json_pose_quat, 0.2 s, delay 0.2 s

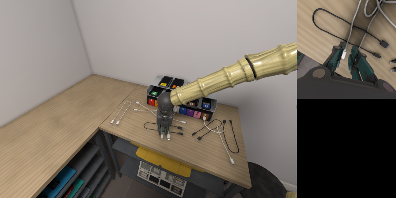R 623 -74 45, 9 0 -100, -3 -100 0, 22. Base. Head 1 38. Camera 137 1 648, 79 1 -61, 2 -100 0
{"arm": {"position": [0.623, -0.074, 0.045], "rotation": [0.001, -0.999, 0.013, -0.043], "gripper": 0.022}, "base": [0.000, 0.000, 0.000], "head": [0.018, 0.657]}

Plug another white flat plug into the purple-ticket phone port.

{"arm": {"position": [0.622, -0.072, 0.029]}}
